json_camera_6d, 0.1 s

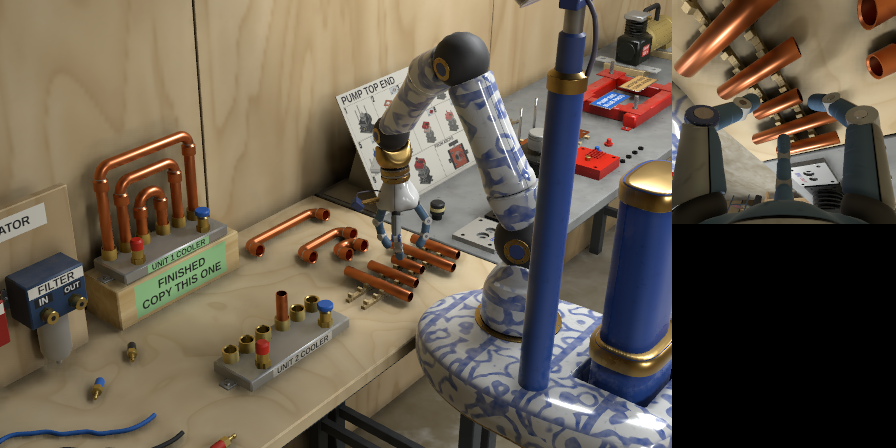R 140 46 2050, 11 92 38, 19 -39 90, 62, tips 0 -39 146, 33 20 146, -34 19 146. Base. Camera 1053, 0 -88 -47
{"arm": {"position": [0.140, 0.046, 2.050], "rotation": [-0.975, 0.028, 0.220, 0.192, -0.395, 0.899], "gripper": 0.062, "thumb": [0.000, -0.039, 0.146], "index": [0.033, 0.020, 0.146], "middle": [-0.034, 0.019, 0.146]}, "base": [0.000, 0.000, 0.000]}

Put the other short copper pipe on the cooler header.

{"arm": {"position": [0.139, 0.050, 2.052], "rotation": [-0.975, 0.028, 0.220, 0.191, -0.396, 0.898], "gripper": 0.062, "thumb": [0.000, -0.038, 0.146], "index": [0.033, 0.020, 0.146], "middle": [-0.034, 0.020, 0.147]}, "base": [0.000, 0.000, 0.000]}
